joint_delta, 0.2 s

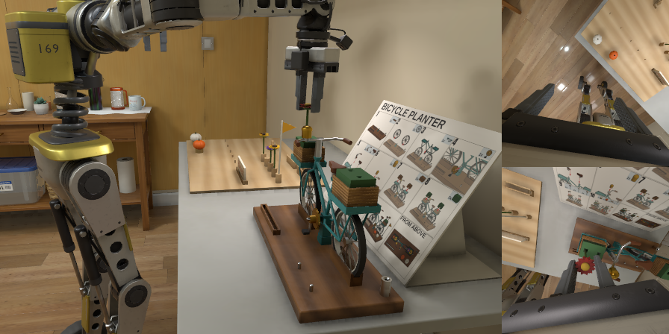R joints 52 99 -49 90 96 -94 -7, 311 -575 275, -2 0 -100, -1 -100 0, 32. L joints 122 53 -96 117 116 -98 65, 354 197 381, 0 0 -100, 0 -100 0, 110. Torso joints 484. Base. Camera -334 -1144 404, 62 73 -30, 76 -65 1

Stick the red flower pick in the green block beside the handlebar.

R496502492502501512500468 B500500500
